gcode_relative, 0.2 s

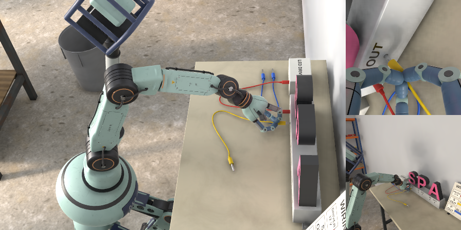R 582 244 900, 67 15 -73, -71 -15 -69, 1, tips 0 -8 131, 9 2 134, -8 2 134. Base. Camera 813 -894 2227, -33 60 -73, 93 35 -14

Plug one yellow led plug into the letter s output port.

G91 G1 X7.5 Y2.2 Z-0.8 A0.3 B-1.1 C0.0 S0.0
M100 (thumb) 0.0 2.0 -1.3
M100 (index) -1.1 -0.8 -1.8
M100 (middle) 2.1 -0.8 -2.5
